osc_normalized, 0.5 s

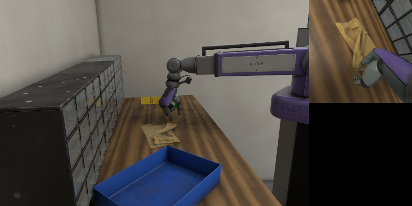R 255 -496 54, -41 13 -91, 86 -27 -42, 14, tips 15 24 122, 15 70 123, 7 36 86, -9 31 79, -18 32 70. Camera 1093 163 423, -70 -66 -28, -68 73 -3

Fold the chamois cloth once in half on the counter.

[0.156, 0.026, 0.143, -0.001, 0.000, -0.288, 0.69, 0.000, 0.000, 0.000, 0.000, 0.000, 0.000, 0.000, 0.000, 0.000, 0.000, 0.000, 0.000, 0.000, 0.000, 0.000]
